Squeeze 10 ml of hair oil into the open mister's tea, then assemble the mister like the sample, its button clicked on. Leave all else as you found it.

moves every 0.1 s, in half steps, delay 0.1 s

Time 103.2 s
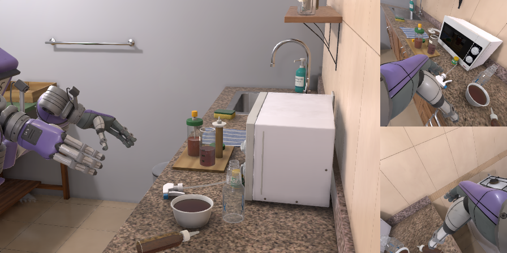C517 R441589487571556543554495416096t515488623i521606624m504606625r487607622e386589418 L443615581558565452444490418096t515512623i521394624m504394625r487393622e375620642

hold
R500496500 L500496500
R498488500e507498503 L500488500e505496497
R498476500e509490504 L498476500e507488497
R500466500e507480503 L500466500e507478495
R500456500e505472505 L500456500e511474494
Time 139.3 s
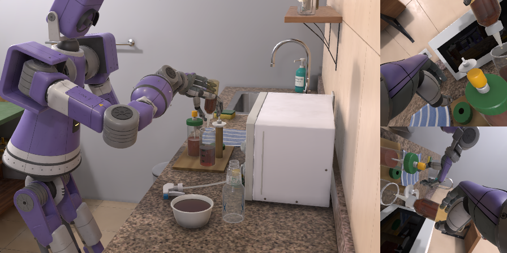C517 R514596654591539515488492599031t515522624i521568625m505567625r488567621e449595556 L516627695536593492409537520038t515480624i521427625m504427625r488426622e423641714

hold
hold
hold
Rt503540484m500488495
hold
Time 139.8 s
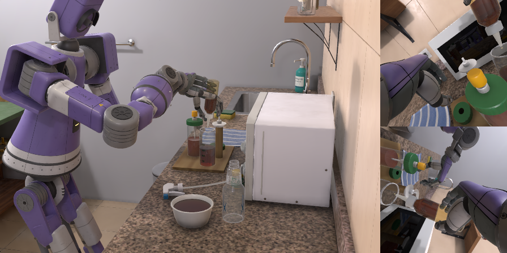C517 R514596654591539515488492599031t515522624i521568625m505567625r488567621e449595556 L516627695536593492409537520038t515480624i521427625m504427625r488426622e423641714

hold
hold
hold
hold
hold
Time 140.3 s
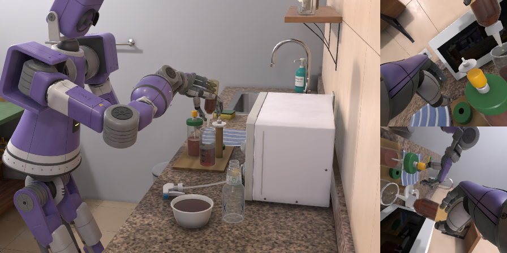C517 R514596654591539515488492599031t515522624i521568625m504567625r488567621e449595556 L516627695536593492409537520038t515480624i521427625m504427625r488426622e423641714

hold
hold
hold
hold
hold
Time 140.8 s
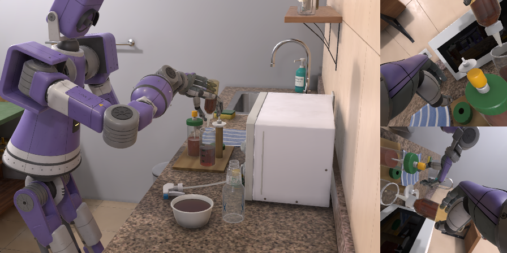C517 R514596654591539515488492599031t515522624i521568625m504567625r488567621e449595556 L516627695536593492409537520038t515480624i521427625m504427625r488426622e423641714

hold
hold
hold
hold
hold
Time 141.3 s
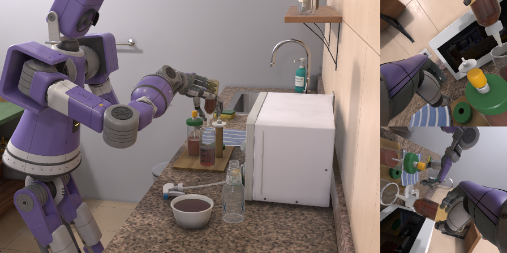C517 R514596654591539515488492599031t515522624i521568625m504567625r488567621e449595556 L516627695536593492409537520038t515480624i521427625m504427625r488426622e423641714

hold
Rt504540484
hold
hold
hold
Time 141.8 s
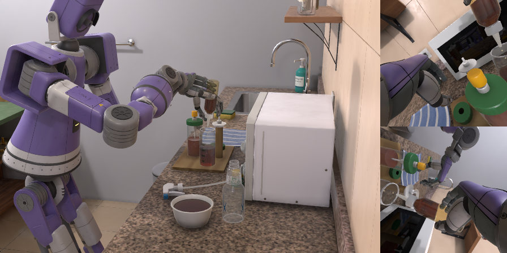C517 R514596654591539515488492599031t516522624i521568625m504567625r488567621e449595556 L516627695536593492409537520038t515480624i521427625m504427625r488426622e423641714

hold
hold
hold
hold
hold
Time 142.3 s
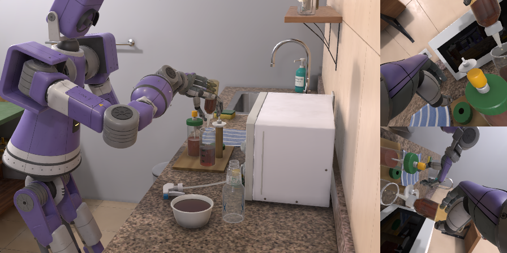C517 R514596654591539515488492599031t516522624i521568625m504567625r488567621e449595556 L516627695536593492409537520038t515480624i521427625m504427625r488426622e423641714

hold
hold
hold
hold
hold
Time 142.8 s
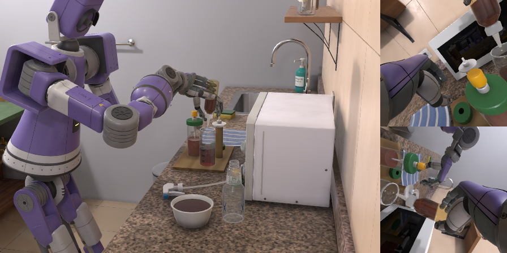C517 R514596654591539515488492599031t516522624i521568625m504567625r488567621e449595556 L516627695536593492409537520038t515480624i521427625m504427625r488426622e423641714

hold
hold
hold
hold
hold
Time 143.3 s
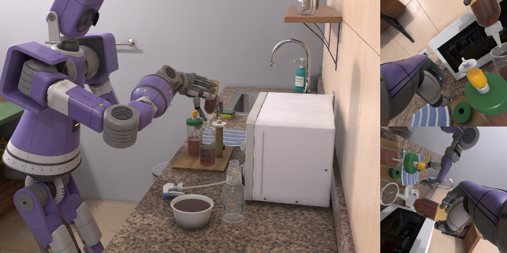C517 R514596654591539515488492599031t516522624i521568625m504567625r488567621e449595556 L516627695536593492409537520038t515480624i521427625m504427625r488426622e423641714

hold
hold
hold
hold
hold
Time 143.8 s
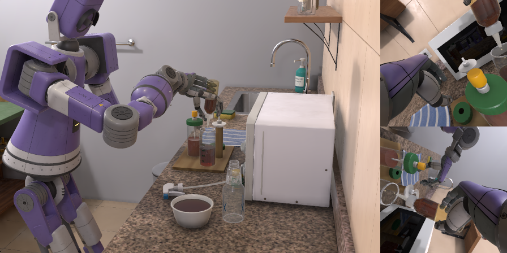C517 R514596654591539515488492599031t516522624i521568625m504567625r488567621e449595556 L516627695536593492409537520038t515480624i521427625m504427625r488426622e423641714

hold
hold
hold
hold
hold
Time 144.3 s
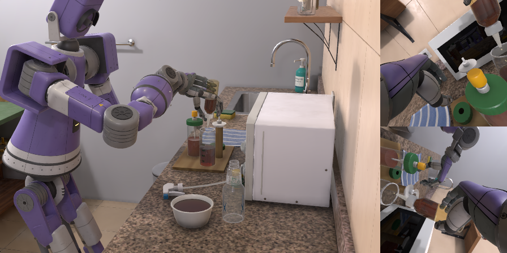C517 R514596654591539515488492599031t516522624i521568625m504567625r488567621e449595556 L516627695536593492409537520038t515480624i521427625m504427625r488426622e423641714

hold
Rt501533489i499479493m500490497r500497500
Rt500525493i499483495m500493498r500498500
Rt500519495i499486496m500495498r500499500
Rt499516497i499488497
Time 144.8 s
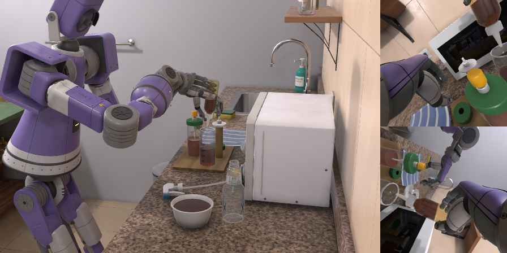C517 R514596654591539515488492599032t516521624i521568626m504567625r488567621e449595556 L516627695536593492409537520038t515480624i521427625m504427625r488426622e423641714

Rt499514498i499490498m500496499
Rt499512498i499491498m500497499r500499500
Rt500512498i500492498m500498500r499500500
Rt500511498i500493498
Rt500510498
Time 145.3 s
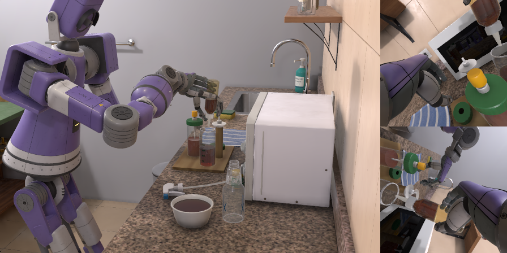C517 R514596654591539515488492599034t515519625i521568626m504568626r487568621e449595556 L516627695536593492409537520038t515480624i521427625m504427625r488426622e423641714

Ri500494498
Rt501516497i500491498m500496499
Rt503529492i499484495m500493497r501497499
Rt504542485i499476492m501489496r501495499
Rt504542484i499475491m501488495
